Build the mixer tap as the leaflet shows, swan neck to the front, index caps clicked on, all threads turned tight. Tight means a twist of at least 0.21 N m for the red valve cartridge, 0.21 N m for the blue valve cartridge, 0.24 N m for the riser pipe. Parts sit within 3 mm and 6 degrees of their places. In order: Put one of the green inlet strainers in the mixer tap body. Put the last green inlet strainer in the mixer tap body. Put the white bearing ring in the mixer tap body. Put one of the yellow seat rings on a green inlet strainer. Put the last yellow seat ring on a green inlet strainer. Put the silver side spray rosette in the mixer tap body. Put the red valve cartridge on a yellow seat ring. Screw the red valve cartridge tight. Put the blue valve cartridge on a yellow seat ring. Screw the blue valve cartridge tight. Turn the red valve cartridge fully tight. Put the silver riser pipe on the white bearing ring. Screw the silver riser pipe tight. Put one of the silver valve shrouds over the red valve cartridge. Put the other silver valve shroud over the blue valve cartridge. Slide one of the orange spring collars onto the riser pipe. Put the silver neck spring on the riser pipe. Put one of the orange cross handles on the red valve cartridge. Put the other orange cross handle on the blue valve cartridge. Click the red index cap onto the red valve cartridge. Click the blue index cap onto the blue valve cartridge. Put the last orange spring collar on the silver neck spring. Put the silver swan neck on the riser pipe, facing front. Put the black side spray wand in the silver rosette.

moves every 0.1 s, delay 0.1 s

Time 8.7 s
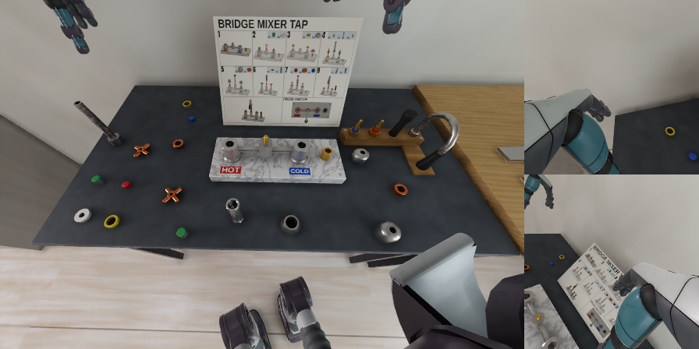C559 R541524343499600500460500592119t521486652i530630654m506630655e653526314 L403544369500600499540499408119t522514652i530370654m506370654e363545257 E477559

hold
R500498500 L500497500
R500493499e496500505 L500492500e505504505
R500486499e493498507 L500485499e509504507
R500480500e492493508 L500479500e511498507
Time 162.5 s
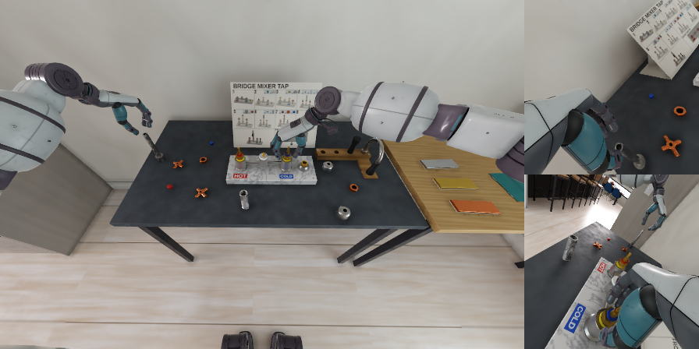C551 R528629380500600501400500497045t522526653i533591654m510591654e635554307 L380610395500600499464499407034t521469653i534415655m509415654e352583264 E501552

R499501501499449500500
R498500501499448499500e451501533
R498500500499448498500t500503500i500498500m500497500
R499498500499448498500i500500501m499499500e450492530
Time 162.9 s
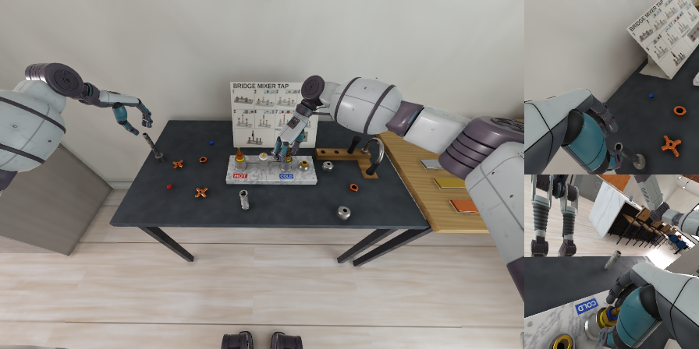C551 R528629380498600501428499430045t522526653i533591654m510591654e619563317 L380610395500600499464499407034t521469653i534415655m509415654e352583264 E501552

R499499500499460498500t500509499i500498500m499496499
R499498501499480497500t500501500m500498500
Rt500503500i500498500m500498500
Rt500497500
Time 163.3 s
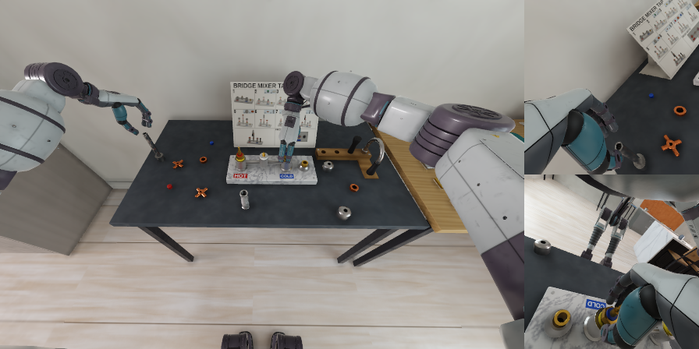C551 R528628380499600500467499406037t522531653i533589654m509588654e605561325 L380610395500600499464499407034t521469653i534415655m509415654e353583264 E501552

R501500500t500502500i500498500m500498500
Rt500504500i500495500m500496500
Rt500504500m500496500
Rt500504500i500495500m500496500
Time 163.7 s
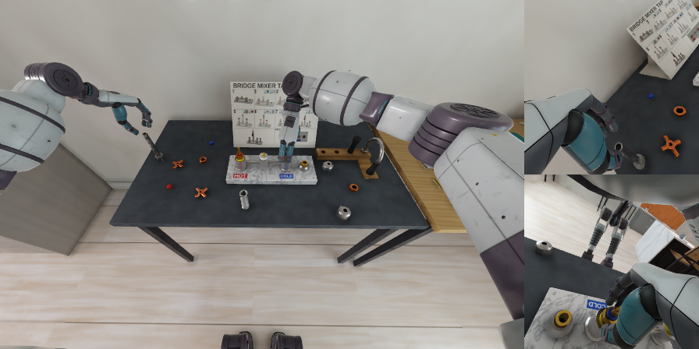C551 R528628380500600500467500406032t522533653i533585655m509585654e604560325 L380610395500600499464499407034t521469653i534415655m509415654e353583264 E501552

Rt499499500i500495500m500496500
Ri500495500m500496500
Ri500495500m500496500
Ri501500500m500496500
Ri500501500m500495500
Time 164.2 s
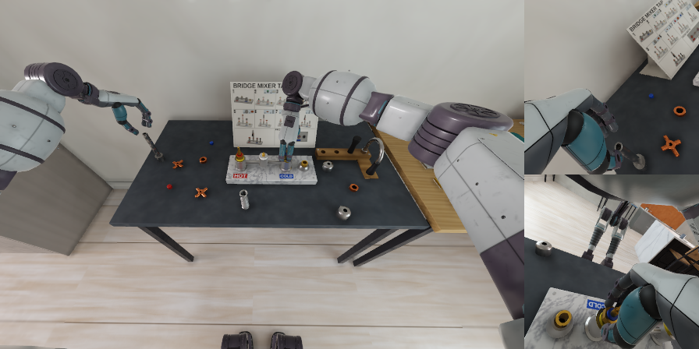C551 R528628380500600500467500406027t521532653i533579655m509579654e604560325 L380610395500600499464499407034t521469653i534415655m509415654e352583264 E501552

Rt500506499i500496499m500498499
Rt501514497i499492498m500495498
Rt502520495i499489497m499492496
R500500500500511500500t502522494i498489497m499490496
R500501500501531500500i498488497m499489496e527503486
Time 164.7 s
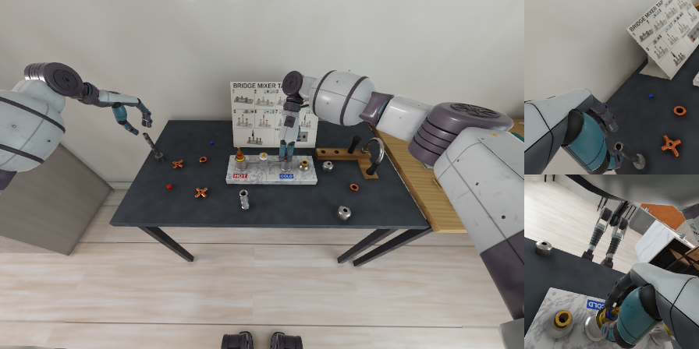C551 R528628380500600500467500406023t522535653i534578655m509578654e604560325 L380610395500600499464499407034t521469653i534415655m509415654e352583264 E501552

R500501500501546500500t502521494
R500501500501552501500t502523493i498488496e547504472
R500501500501553501500t502526492i498487496m500488495
R500501500501552501500t503529490i498486495m500487494e547498468
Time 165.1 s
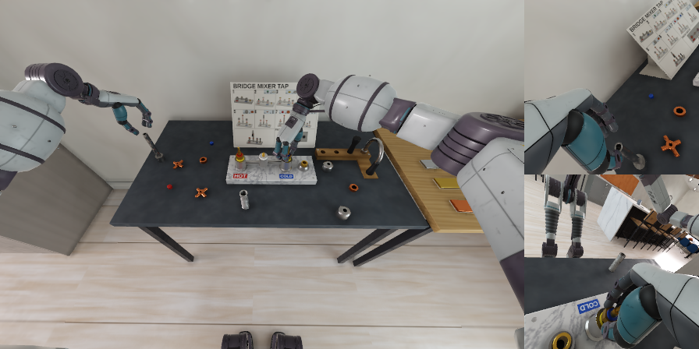C551 R528629380501600500421501439022t522535653i534577655m508577654e618562318 L380610395500600499464499407034t521469653i534415655m509415654e352583264 E501552

R500501500501549502500t503531489i497485495m499486494e542491471
R500501500501543502500m499486494e534484476
R500500500501539501500i497486495
R500500500501535501500
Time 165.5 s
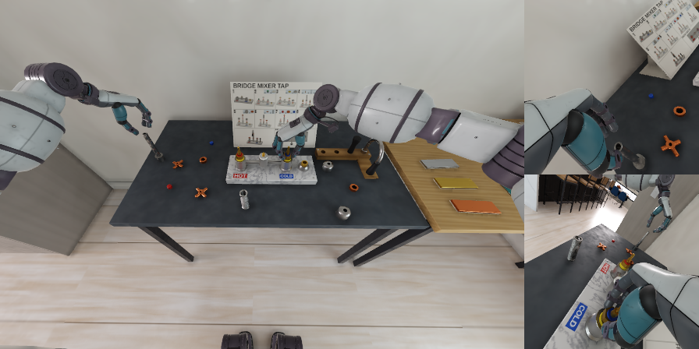C551 R528628380501600499400501505021t521535653i534577654m508577654e635558307 L380610395500600499464499407034t521469653i534415655m509415654e352583264 E501552

R499500500502531501500e514487489
R499500500502529501500e509483494
R499501500501529500500
R500501500500529500500e503493498
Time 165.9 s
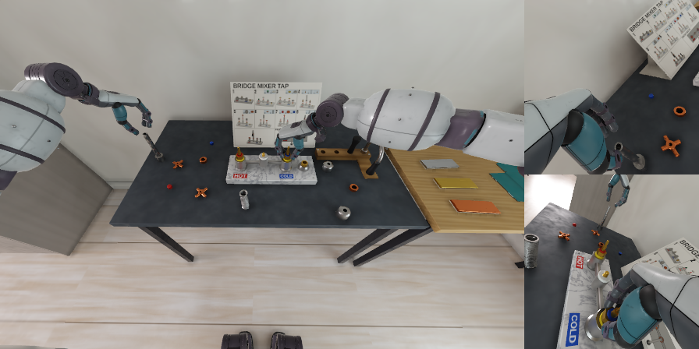C551 R528629380500600500414500551021t521535653i534576654m509577654e641551303 L380610395500600499464499407034t521469653i534415655m509415654e352583264 E501552

R500500500500530500500
R499500501501530499500
R499500501501534499500
R499500501501538499500e488514509
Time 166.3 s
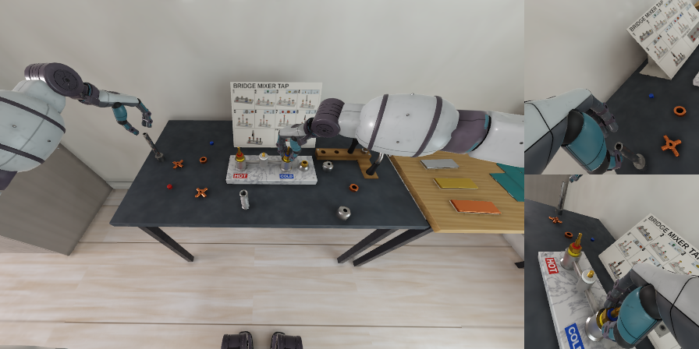C551 R528629380500600499443500582021t521535653i534576654m509577654e642551302 L380610395500600499464499407034t521469653i534415655m509415654e353583264 E501552

R499500501501542499500
R499500501501547499500e473513522
R499500501500551499500
R499499501500552498500e457515530
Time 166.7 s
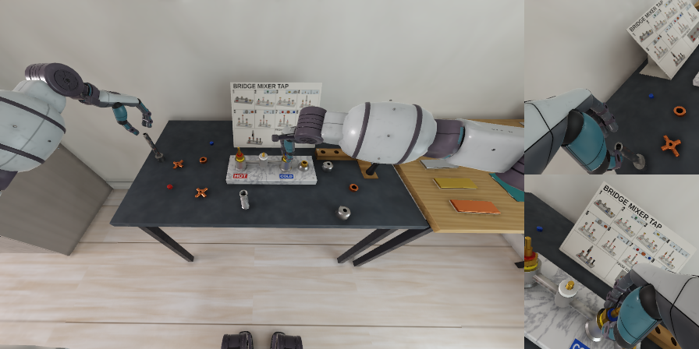C551 R528629380499600500500500600021t520535653i534576654m509577654e635557307 L380610395500600499464499407034t521469653i534415655m509415654e352583264 E501552

R499499501500552498500
R499499501500552497500e450515529
R499499501499552497500e450496531
R498499501499552498500e451474532
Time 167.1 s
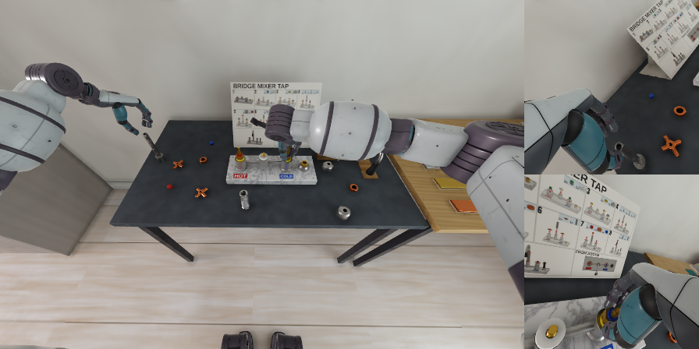C551 R528629380498600501569501572021t520535653i534576654m509577654e617565317 L380610395500600499464499407034t521469653i534415655m509415654e352583264 E501552

R499499501499546498500t503520494i498491497m500491496e459467526
R499498501499527498500t501505499i500498499m500497499e475478515
Rt501499500i500501500m500499500
Rm500499500
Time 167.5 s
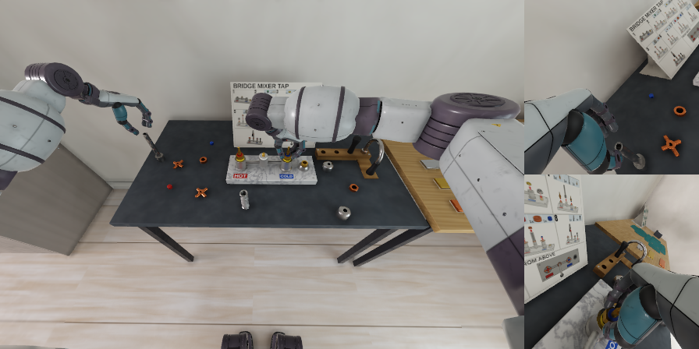C551 R528629380499600501598501520022t519536653i534577654m509579654e603555327 L380610395500600499464499407034t521469653i534415655m509415654e353583264 E501552

R500499500t501499500i500501500m500500499
Rt500499500m500500499
Rt500496500i500504500m500503499
Rt501493500i500510500m500507500
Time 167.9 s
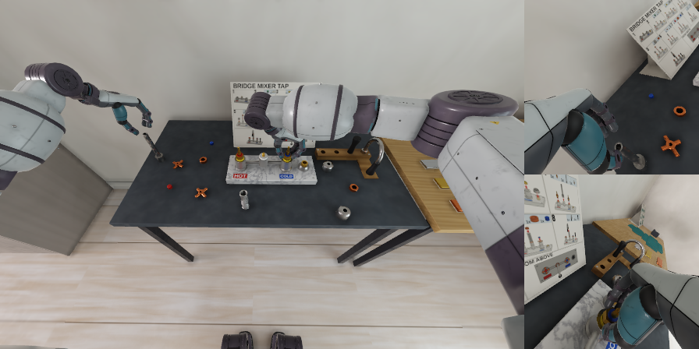C551 R528629380500600501598500519026t520533653i534578654m509580654e602555327 L380610395500600499464499407034t521469653i534415655m509415654e352583264 E501552

Rt501495500m500509500
Ri500506500m500506500
Rt501500500m500502500
Rm500499500
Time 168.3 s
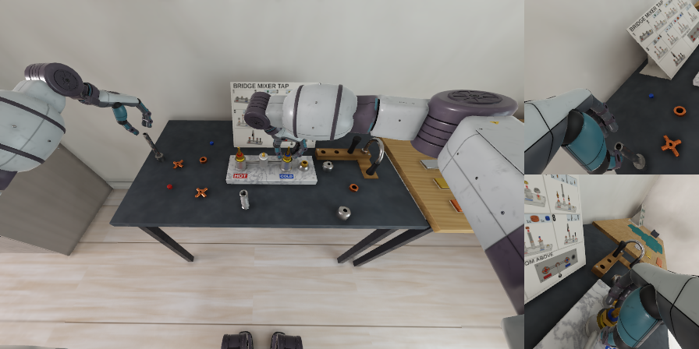C551 R528629380500600500598500519040t521528653i534588654m509589654e602555327 L380610395500600499464499407034t521469653i534415655m509415654e352583264 E501552

hold
R500500500500501500500
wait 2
R500500500500479500500t500497500i500503500m500503500
R500500500499457500500e528479490
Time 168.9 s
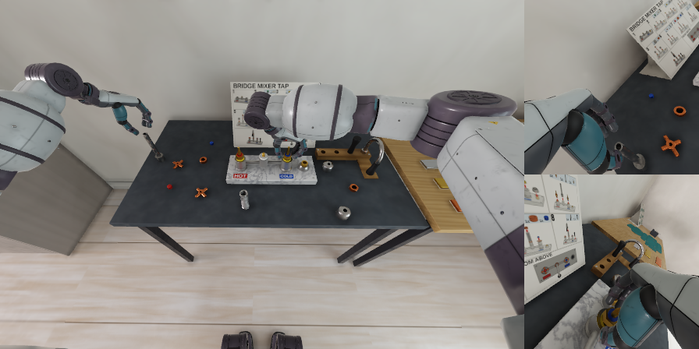C551 R528629380500600500598500518040t521528653i534588654m509588654e602555327 L380610395500600499464499407034t521469653i534415655m509415654e353583264 E501552

R501499500500448500500t500498500
R501499499500448501500e542478480
R501501499500448501500
R501500500500448501500e546484472
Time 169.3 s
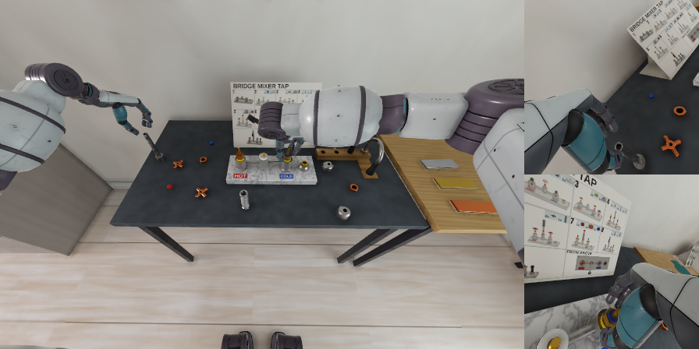C551 R528629380501600500565500576045t521525653i534591654m509591654e615547322 L380610395500600499464499407034t521469653i534415655m509415654e352583264 E501552

R501500499500448502500
R501499499500448502500e539487471
R502500499500452502500
R501499500500457502500
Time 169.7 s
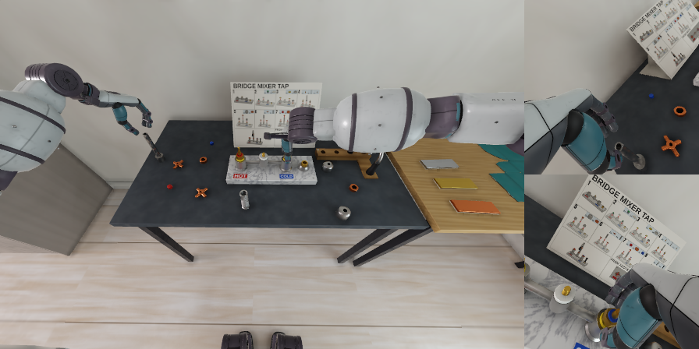C551 R528629380502600499505500600045t521525653i534591654m509591654e632541311 L380610395500600499464499407034t521469653i534415655m509415654e353583264 E501552

R501500501499462502500e513485488
R501500501499468502500
R500499501500473502500e501477498
R500501500499475502500
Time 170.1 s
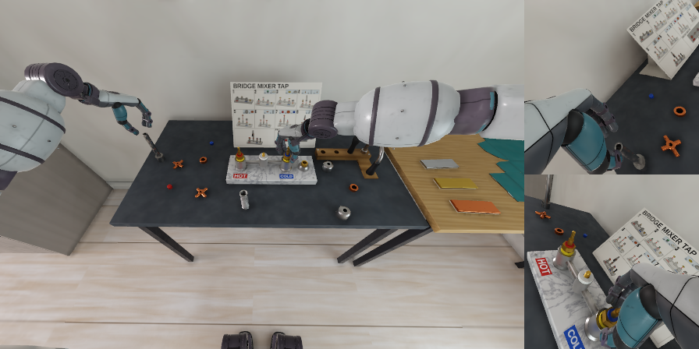C551 R528629380502600500447501585045t521525653i534591654m509591654e638534307 L380610395500600499464499407034t521469653i534415655m509415654e352583264 E501552

R501499501499476501500
R501500501499477501500
R500500501500477501500e500513501
R500501500499477501500e503531499
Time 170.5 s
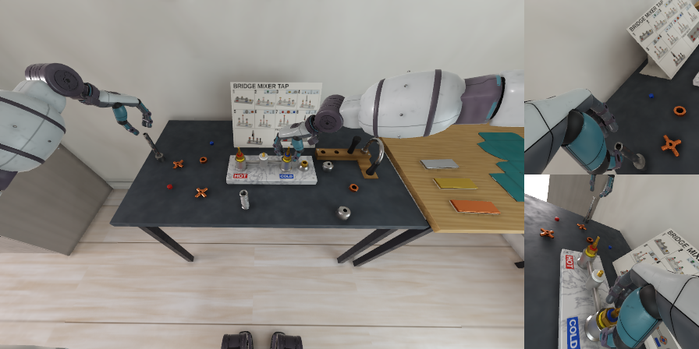C551 R528629380501600500418500557045t521525653i534591654m509591654e636529307 L380610395500600499464499407034t521469653i534415655m509415654e353583264 E501552

R500500500499477501500e505542497
R500500500499473501500e500549499
R500501500500467500500e492553503
R500500501500463500500e482552508
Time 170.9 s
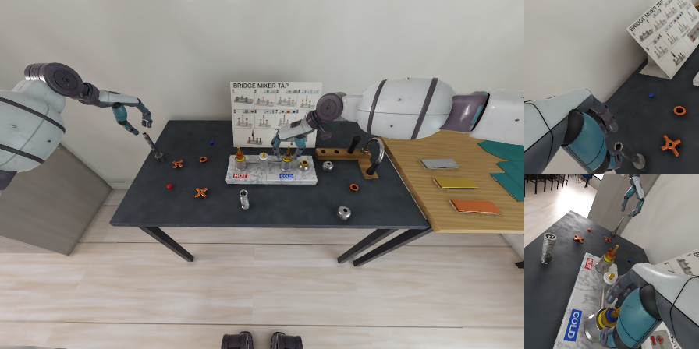C551 R528628380500600500403500524045t521525653i534591654m509591654e637544307 L380610395500600499464499407034t521469653i534415655m509415654e352583264 E501552

R500502500499458500500e471543516
R500501501499452499500
R499501501499449499500
R499500501499448499500t500502500i500499500m500499500e450499533
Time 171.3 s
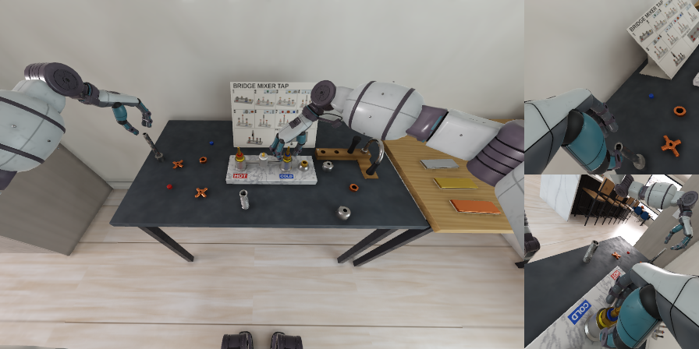C551 R528628380499600501404499473045t521525653i534591654m509591654e627561312 L380610395500600499464499407034t521469653i534415655m509415654e352583264 E501552

R499500500499448498500i499500500
R499499500499450498500t501508499i499497500m500497499
R499499500499467497500t500502500i500498500m500498500e467494517
R500500501500487497500t500503500i500498500
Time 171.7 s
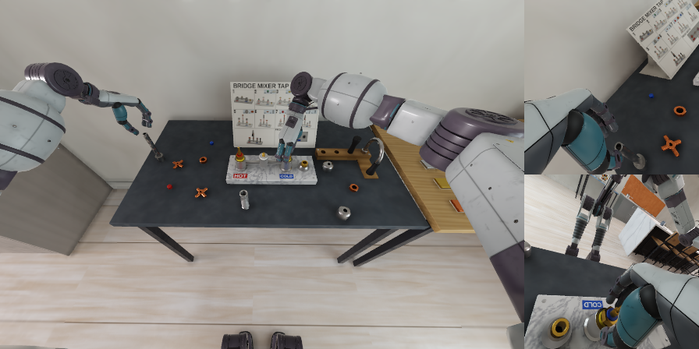C551 R528629380497600500457499410042t521528653i533590654m509590654e608561323 L380610395500600499464499407034t521469653i534415655m509415654e353583264 E501552

Rt500508498i500495499m500495499
Rt500500501i500498500m500498500
Rt500501501i500496501m500496501
Rt500495501i500498501m500497501
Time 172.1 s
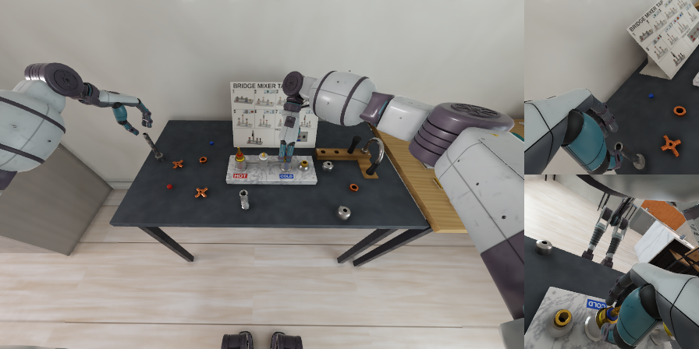C551 R528629380499600500467500406032t522534652i533586654m509586654e604560325 L380610395500600499464499407034t521469653i534415655m509415654e352583264 E501552

Rt500497500i500496500m500496500
Ri500494500m500494500
Ri500494500m500495500
Ri500499500m500495500
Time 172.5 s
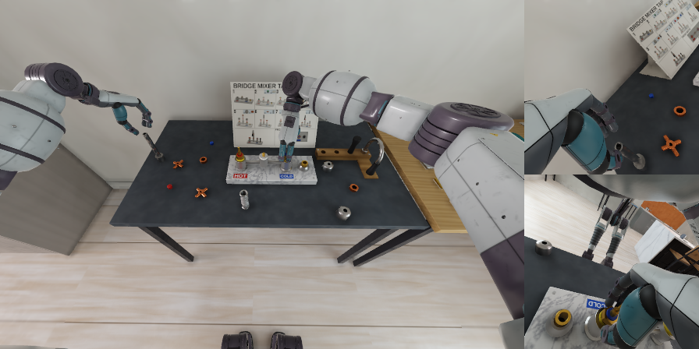C551 R528629380500600500467500406032t521529653i534582655m509582654e604560325 L380610395500600499464499407034t521469653i534415655m509415654e353583264 E501552

Rt500503500i500497499m500499499
Rt501512498i499493498m500495498
Rt502523494i498488496m499490495
Rt503529491i498484495m499486494
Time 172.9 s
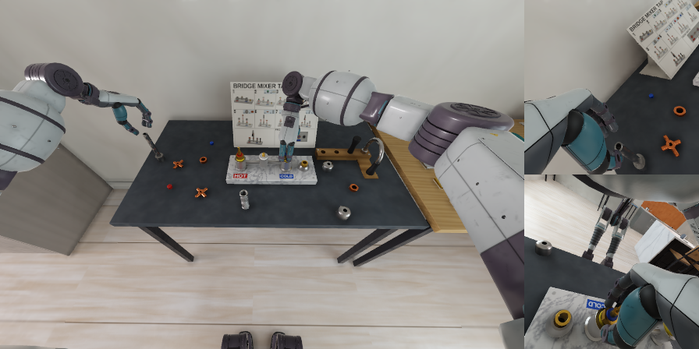C551 R528629380500600500467500406027t522532653i534580655m509579654e604560325 L380610395500600499464499407034t521469653i534415655m509415654e353583264 E501552

Ri498484495m499486494
R500499500500502500500t502527491i498484495m500485494
R500499500500519500500e516501492
R500500500500539500500
